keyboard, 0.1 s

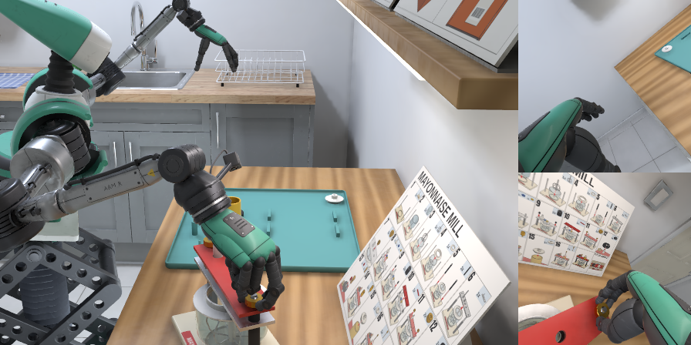R -6 473 759, 2 100 0, 86 -1 -50, 15, tips 11 31 124, 25 60 125, 5 63 125, -10 43 56, -22 42 51. L -138 347 1896, -1 100 1, -100 -1 5, 96, tips 15 12 123, 21 -106 124, 4 -106 125, -13 -107 122, -28 -104 102. Base. Camera 640, 0 35 94, 100 0 0

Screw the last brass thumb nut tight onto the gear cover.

R> e3 x15 thumb 1 0 0
